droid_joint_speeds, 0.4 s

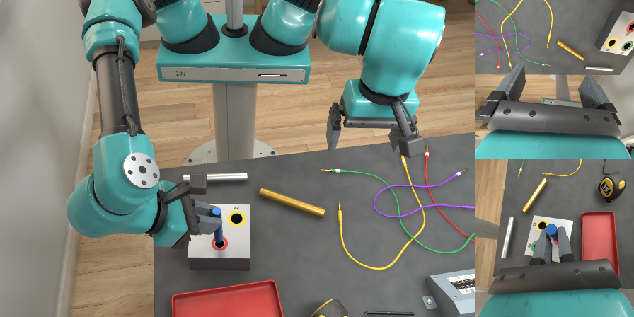R joints -9 66 42 31 84 77, 771 -22 157, -24 74 -63, 95 32 1, 15. L joints -11 35 82 -21 68 20, 681 231 276, 0 0 -100, 0 -100 0, 94. Camera 1103 34 732, -63 -1 -77, -2 100 0

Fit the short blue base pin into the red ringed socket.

[0.00, 0.00, 0.02, 0.00, -0.02, -0.02, 1.00, 0.00, 0.00, 0.00, 0.00, 0.00, 0.00, 0.00]
